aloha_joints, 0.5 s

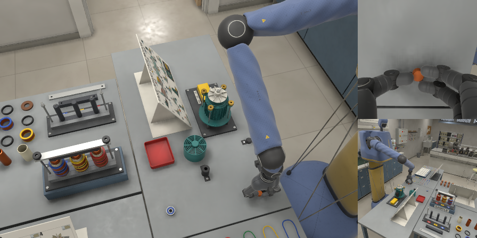R joints 80 10 -121 100 -59 -14 0, 569 67 11, -3 0 -100, -100 2 3, 9, tips 0 -18 157, 15 15 159, -15 13 159. Torso joints 901. Base. Camera 1033 484 1357, -15 -54 -83, -96 27 0
[1.393, 0.166, -2.116, 1.752, -1.035, -0.244, 0.006, 0.06, 0.000, -0.018, 0.157, 0.015, 0.015, 0.159, -0.015, 0.013, 0.159, 0.901, 0.000, 0.000, 0.000]

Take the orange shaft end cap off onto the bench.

[1.384, 0.165, -2.121, 1.741, -1.027, -0.248, -0.003, 0.08, 0.000, -0.020, 0.157, 0.015, 0.017, 0.158, -0.015, 0.015, 0.159, 0.900, 0.000, 0.000, 0.000]
